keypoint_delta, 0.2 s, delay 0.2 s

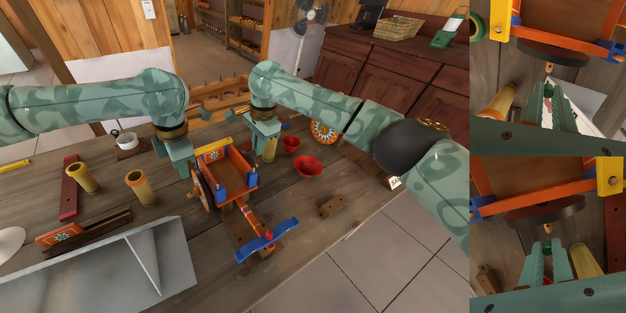R 70 392 425, 0 100 1, -49 0 87, 12. L -131 368 315, -1 100 0, 50 0 -87, 12. Base. Head 0 45. Camera 547, 0 71 71, 100 0 0

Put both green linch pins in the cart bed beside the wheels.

R500500500494500510506500489 L504527502495501510507501490 B500500500
